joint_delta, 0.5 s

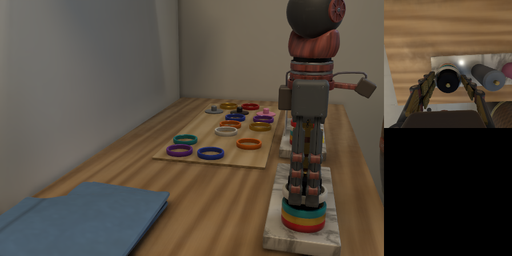R joints -44 25 34 90 1 32 49, 433 395 99, -1 0 -100, -10 -100 0, 71. Torso joints 314. Base. Camera 505 1030 372, 17 -95 -27, -98 -18 -1

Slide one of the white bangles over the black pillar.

R500511506495500486499490 B500500500
